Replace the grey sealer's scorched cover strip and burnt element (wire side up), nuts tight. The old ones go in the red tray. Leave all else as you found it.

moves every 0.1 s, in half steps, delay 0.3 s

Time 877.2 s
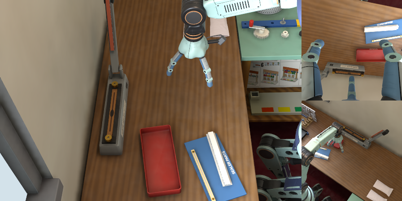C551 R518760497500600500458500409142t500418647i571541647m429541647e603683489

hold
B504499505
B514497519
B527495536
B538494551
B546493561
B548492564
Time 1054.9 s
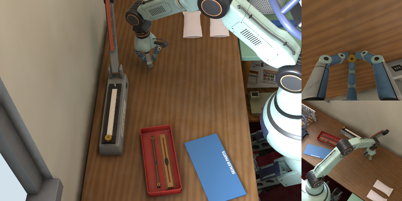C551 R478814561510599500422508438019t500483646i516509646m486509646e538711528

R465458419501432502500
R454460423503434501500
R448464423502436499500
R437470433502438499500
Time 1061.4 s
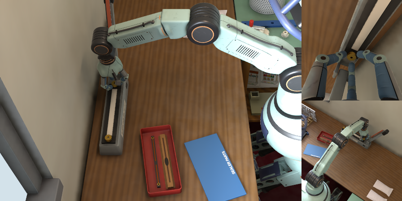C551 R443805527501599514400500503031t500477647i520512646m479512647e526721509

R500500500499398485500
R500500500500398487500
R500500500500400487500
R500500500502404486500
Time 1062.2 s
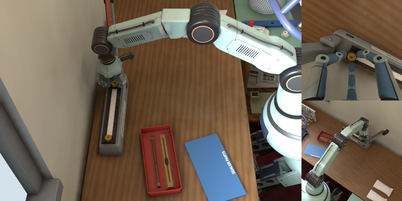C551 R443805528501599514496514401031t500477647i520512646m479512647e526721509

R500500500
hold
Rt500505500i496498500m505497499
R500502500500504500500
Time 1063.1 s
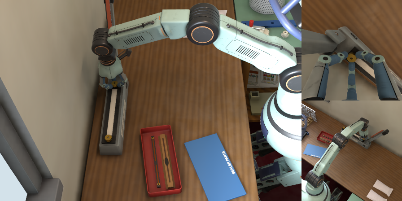C551 R443806528501599514514514402023t500481647i517510646m484509647e526721509

R500500500498604514500t500510496i491495495m509494495
R500500500500606513500i490495495m509493494
R500498500501606515500t500509496
R499498498501608515500m509492495
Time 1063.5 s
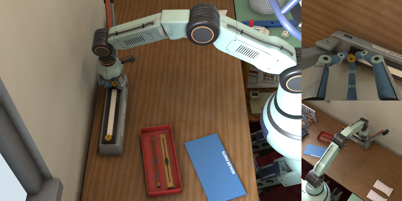C551 R443807528500599514467513407020t500481647i516509646m486509646e526721509

R500498500499610516500
R500498500501606515500
R499498498501608515500
R499500498501608515500
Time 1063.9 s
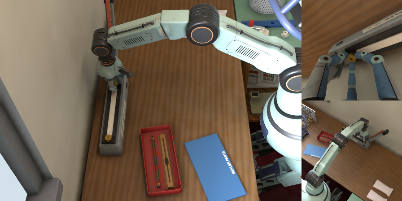C551 R443807528501599514408506461019t500482646i515508645m486509646e525722509

R500500500500608518500
R499498498502608517500
R499498498501608515500
R499498498499606516500t500507497m510491493
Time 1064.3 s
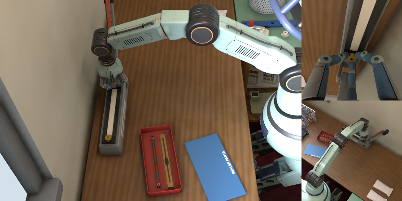C551 R443807528501599514409495541019t500483646i515509645m485509647e525722509

R500498500499606516500
R500498500501602515500
R499500498502562508500
R499498498502522504500
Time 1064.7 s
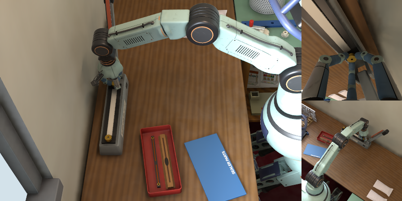C551 R443807528501599514469487594019t500483645i515509646m485509647e526721509

hold
hold
R500498500500496500500t500504498i493496496m508493495
R499496498499492498500t500501500i498499499m503498499
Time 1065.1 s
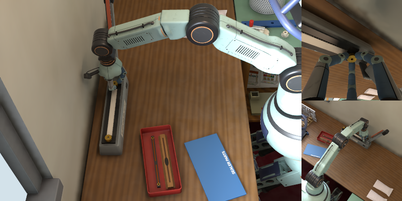C551 R443807528501599514507486599019t500483645i515509646m485509646e526722509

R499492498501486497500t500499500i501500500m499501500
R499488498501478497500t500497500i503501500m497502500
R501490497499448494500t500497500i503501500
R500498500499416489500
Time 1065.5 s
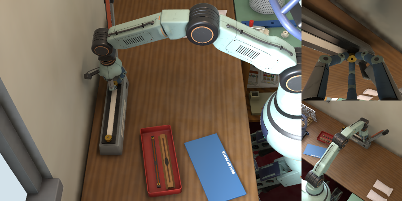C551 R443806528501599514503486599020t500483646i515510646m484510647e526721509

R501502502500402487500t500497500i502501500m498501500
R500502500501400484500t500498501i502501501
R500500500501400484500t500498501
R500500500500400487500m499500500
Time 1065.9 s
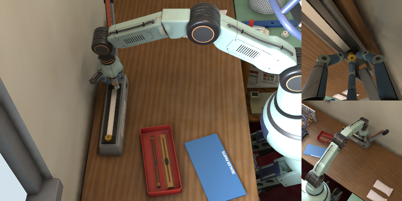C551 R443805527500599514456488589026t500480646i518511646m482511647e526721509

R500500500500400487500t500499500i501500500
R500500500499400485500
R500500500499402485500
R500500500500402487500
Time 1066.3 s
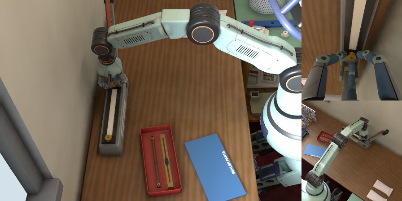C551 R443805527500599514406496533030t500477647i519512647m480512647e526721508

R500500500500400487500
R500500500499398485500
R500500500499400485500
R500500500500402487500
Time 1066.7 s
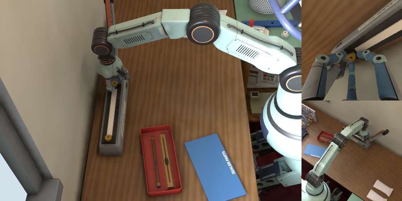C551 R443805527500599514409506459030t500477646i520512647m480512647e526721508

R500500500500400487500
R500500500500404487500
R500504500499426489500
R501508502501452493500
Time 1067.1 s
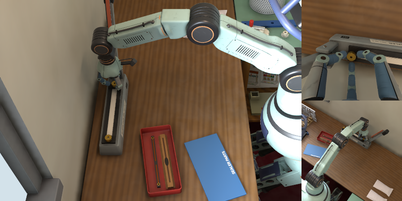C551 R443805527501599514464513408030t500477646i520512647m480512647e526721509

R501506502501478497500
R500502500500494500500
hold
hold
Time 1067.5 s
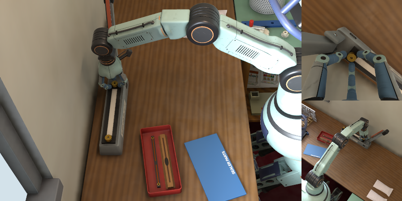C551 R443806528501599514512514402030t500477646i520512647m480512647e526721509

R500502500500504500500t500505500i496497500m505497500
R500504500500508500500
R498504501501510502500i495497500
R500502500499516503500t500499500i495497500m505497500
R500500500499550507500t500499500i499500500m505497500
